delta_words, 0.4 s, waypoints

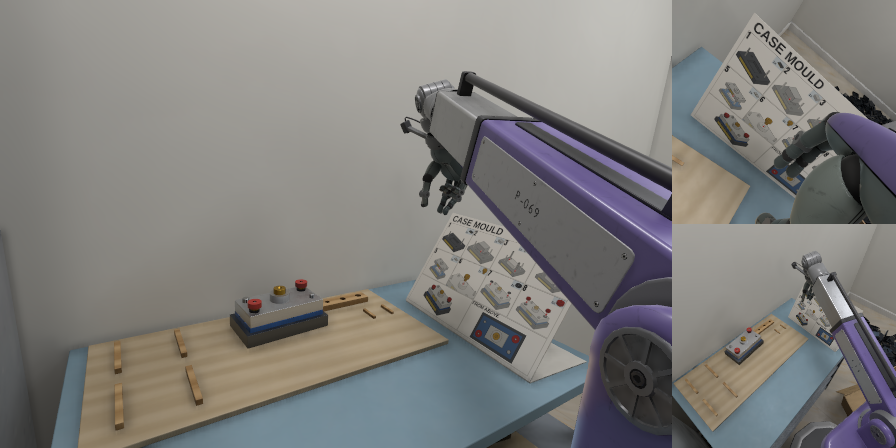R 231 140 838, -28 95 -14, 84 32 44, 44, tips 15 18 122, 23 77 123, 7 77 123, -8 31 78, -18 32 70. Base. Camera 473, 1 23 97, 100 -4 0

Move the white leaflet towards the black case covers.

R right 154 up 30 away 41 tipnear 3 tipleft 6 close 1t500500500i500501500m500500500r500500500l500500501 B500500500
